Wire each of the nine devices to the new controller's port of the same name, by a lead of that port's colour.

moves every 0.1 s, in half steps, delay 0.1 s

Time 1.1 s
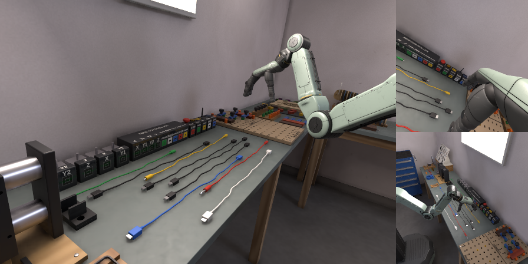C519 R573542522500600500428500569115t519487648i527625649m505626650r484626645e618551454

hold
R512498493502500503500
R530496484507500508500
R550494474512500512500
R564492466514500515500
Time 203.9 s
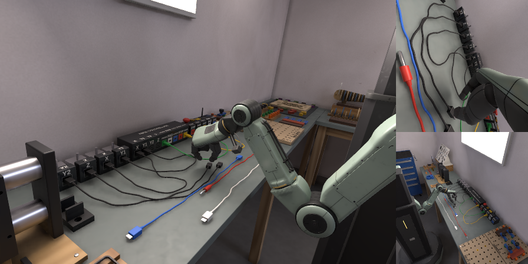C519 R516592450512587548402501522014t519534649i521580650m508553579r486550570e592598389

Rt501499500r500499507
Rm500501505
Ri500499500m500500503r500499504
Rm500500503
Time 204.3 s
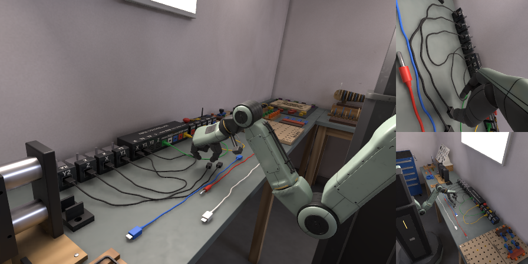C519 R516592450511587548402500522016t519532648i520582650m508553587r487549578e593599388

R504506507500502500500
R513516518500506500500r500500501
R518524522500508500500
R516526518
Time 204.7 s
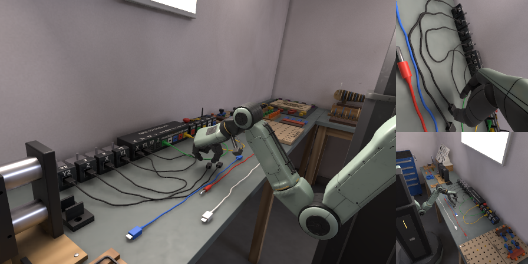C519 R517594453512587548403500525016t519532648i520581650m508552589r487548580e595599388

R512526512502504499500
R505526504
R500518500
R500508500
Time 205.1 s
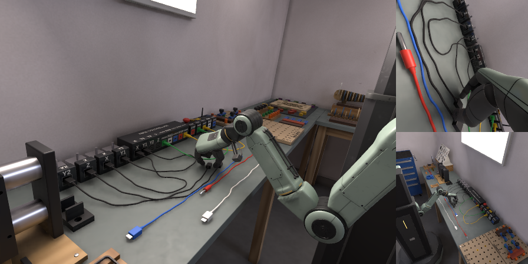C519 R519600455514587548404501527016t519532648i520581650m508552589r487548580e598601387

hold
hold
Rt500501500i500498500
Rt500504500i500495500
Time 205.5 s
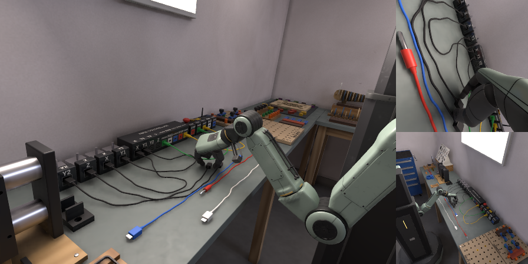C519 R519600455514586548404500527015t519532648i520580650m508552589r487548580e599601386

hold
Rt500504500i501494500
Rt500503501i501493500
Rt500503500i501493499
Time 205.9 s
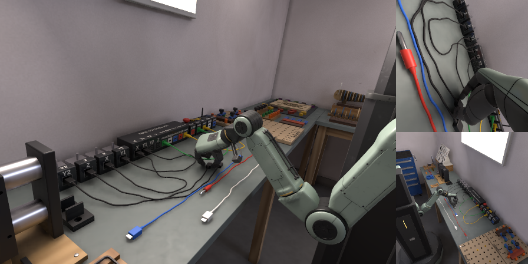C519 R519600455513586549404500527009t520536648i520577651m508552589r487548580e599601386

Rt500504500i501492499
Rt500505500i501493500
Rt500504499i501494498r500500499
Rt501512496i502486495m500500497r500500497
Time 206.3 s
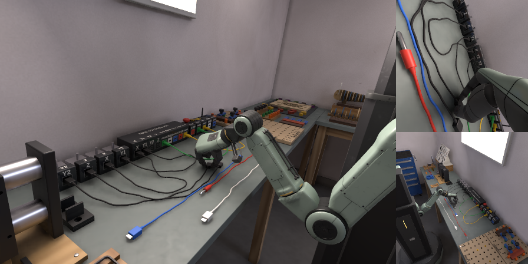C519 R519600455513586549404500527005t520539649i521573652m508552589r487548580e599601386

Rt502520493i504479492m500500496r500500496
Rt502521493i504478492m500500496r500500496
R502504499i504477492m500500496r500500497
Rm500500496r500500497
